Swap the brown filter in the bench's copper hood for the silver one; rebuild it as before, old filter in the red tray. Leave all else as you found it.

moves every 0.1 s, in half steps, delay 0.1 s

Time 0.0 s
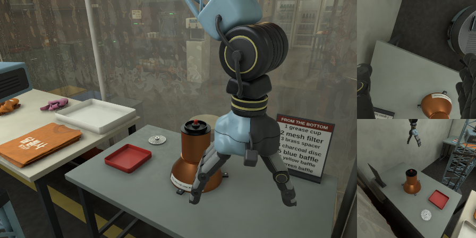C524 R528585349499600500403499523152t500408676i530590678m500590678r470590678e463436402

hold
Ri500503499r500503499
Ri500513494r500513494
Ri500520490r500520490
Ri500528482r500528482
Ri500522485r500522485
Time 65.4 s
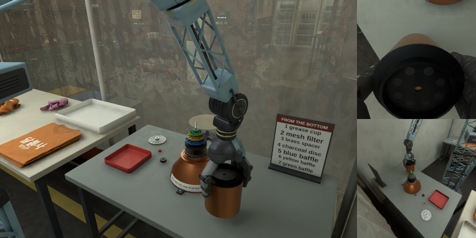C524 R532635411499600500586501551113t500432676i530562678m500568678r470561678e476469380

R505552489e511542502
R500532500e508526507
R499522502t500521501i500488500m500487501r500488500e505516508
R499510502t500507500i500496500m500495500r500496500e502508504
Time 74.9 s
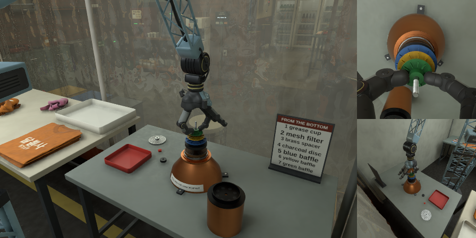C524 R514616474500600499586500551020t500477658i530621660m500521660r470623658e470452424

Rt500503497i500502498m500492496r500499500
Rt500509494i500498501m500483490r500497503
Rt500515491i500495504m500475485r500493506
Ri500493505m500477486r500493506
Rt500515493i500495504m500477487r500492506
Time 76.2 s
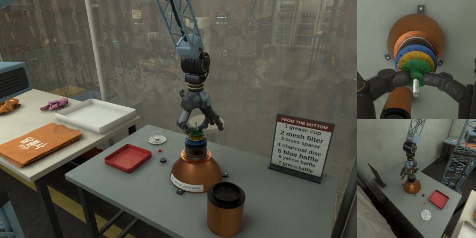C524 R514616474500600499586500551015t500479657i530606671m500518659r470604672e470452424

R499482502
R500480500i500498501r500498501
R500470500i500495502
R500448500
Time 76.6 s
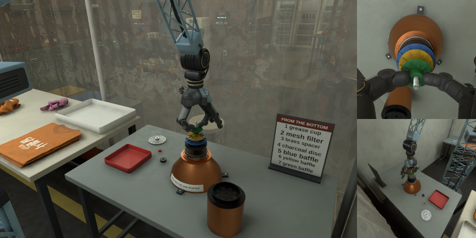C524 R514612474500600499586500551015t500479657i530605672m500518659r470600675e469450423

R498426499i500496502r500499500
R497412498500502500500i500495502e473442472
R486416496502506501500
R467442489502514501500i500496502r500498501
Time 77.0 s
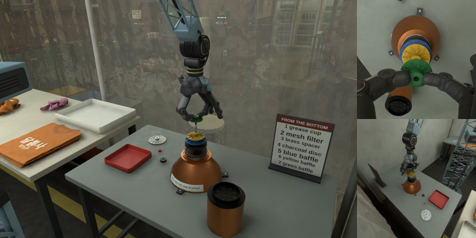C524 R513599474500600500586500551015t500479657i530599675m500518659r470598675e465440420

R439472481500524500500
R410494475500536500500
R392506469501544498500
R385516465501550498500
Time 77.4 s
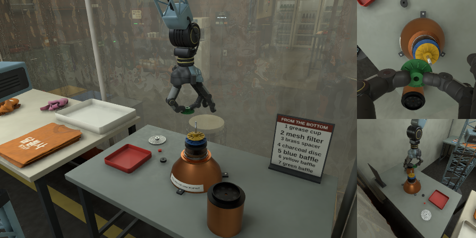C524 R503592471501600500593499537015t500479657i530595676m500518659r470597676e457429420

R390526466499552497500e452464560
R398542471498552499500e462486573
R409560473498552499500
R426578479498554499500
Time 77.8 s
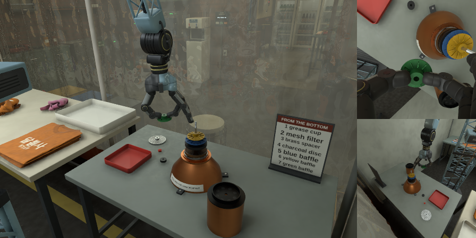C524 R481597464503600500600497502015t500479657i530595677m500518659r470596676e447421431

R440594482499554497500
R456606487499552497500
R467614489499548497500
R475618492498548496500
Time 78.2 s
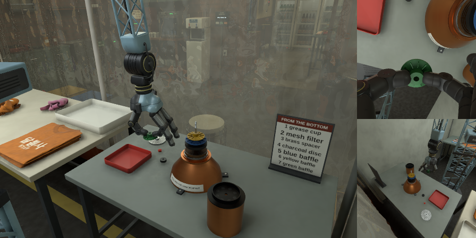C524 R468615460504600499594495465015t500479657i530595677m500518659r470596676e447431452

R476620493498548496500
R475618494498548496500
R475618494498548496500
R474618493498548499500
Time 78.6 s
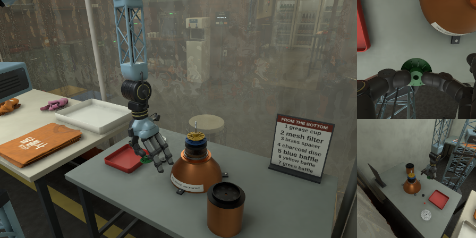C524 R463638459505600495576493436015t500479657i530595677m500518659r470596676e452454468

R475614494498546499500
R483598494499534497500e513600529
R489580498499520497500e506582525
R496552500e504554512
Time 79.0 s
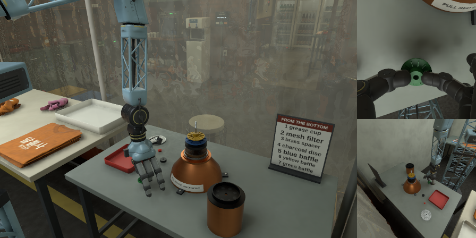C524 R459661457504600492553491416015t500479657i530595677m500518659r470596676e456477475

R498532499t500511494m500482490r500499500e500536507
R500512500t500504498m500493497e502512501
Rt500499500m500499500r500501500e499508502
Rm500499500
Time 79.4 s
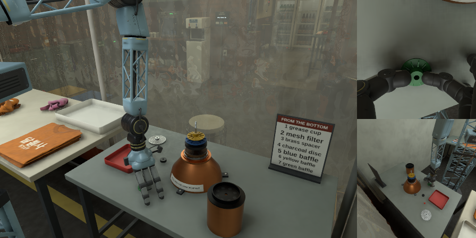C524 R458669457505600492550491414016t500480657i530595676m500519660r470596676e457485477

Rt500498500m500500499
Rm500500499r500499500
Rt500497501m500502499
Rt500495501m500503500
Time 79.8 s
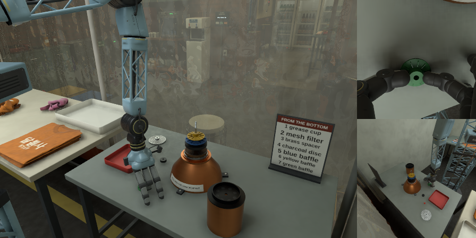C524 R458669457505600492550490414019t500477657i530596676m500520660r470597676e456485478

Rm500503500
Rt500498500r500498501
Ri500498501
Rt500501500m500499500
Rm500499500
hold
